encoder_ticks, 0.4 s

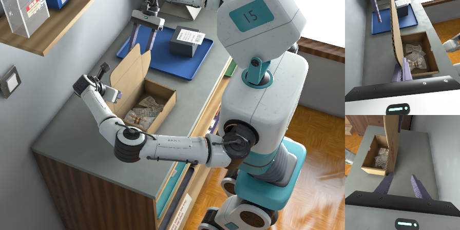R joints 92 33 -85 53 -56 82 -70, 612 -146 1011, 1 63 -78, 100 -2 0, 64. L joints 105 34 -109 70 -39 66 -67, 567 88 1011, -1 -63 -78, -100 2 0, 3. Torso joints 345. Base. Camera -165 1031 2309, 30 -56 -77, -89 -46 -1
3096,2420,1081,2647,1412,2977,1254,64,3244,2434,813,2844,1599,2804,1285,3,345,0,0,2048

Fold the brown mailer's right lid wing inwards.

3094,2508,1080,2876,1394,2901,1375,64,3239,2433,812,2844,1599,2800,1283,0,344,0,0,2048
